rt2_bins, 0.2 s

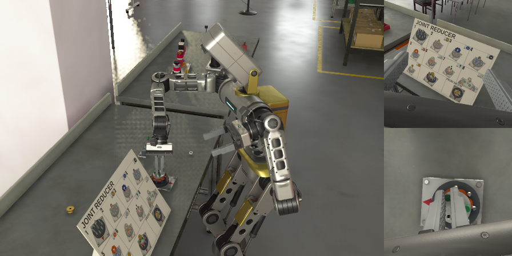R 435 27 889, 15 44 -89, 95 -32 0, 9. L 341 358 1210, 95 -11 -29, -14 -98 -10, 110. Base. Camera 791 1441 1951, -29 -82 -50, -95 32 2

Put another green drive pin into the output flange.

0 128 128 126 128 128 128 240 128 128 128 128 128 128 0 128 128 128
